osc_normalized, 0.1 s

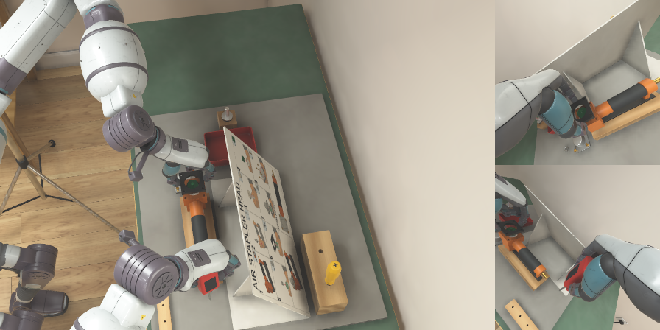R 732 -127 271, 0 1 -100, 84 54 1, 35, tips 22 29 153, 29 85 154, 5 85 154. L 671 150 179, 2 0 -100, -98 -22 -2, 33, tips 21 -21 153, 21 -95 154, 9 -54 85. Base. Camera 816 -545 1465, -1 50 -87, 100 4 2

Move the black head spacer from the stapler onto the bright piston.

[0.000, 0.000, 0.000, 0.000, 0.000, 0.000, 0.65, 0.000, 0.000, 0.000, 0.000, 0.000, 0.000, 0.000, 0.000, 0.000, -0.008, 0.078, 0.041, 0.000, 0.000, 0.000, 0.68, 0.000, 0.000, 0.000, 0.000, 0.000, 0.000, 0.000, 0.000, 0.000, 0.000, 0.000, 0.000]
